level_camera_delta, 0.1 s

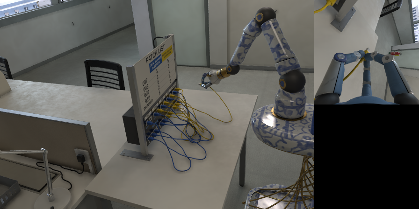R 201 775 1667, -61 55 57, 38 -42 82, 4, tips 0 -14 145, 2 1 140, -12 8 145. Base. Camera 938, -6 47 88, 99 12 0

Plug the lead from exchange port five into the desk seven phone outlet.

R487475445500488500501t499520488i493496495m523478478 B500500500
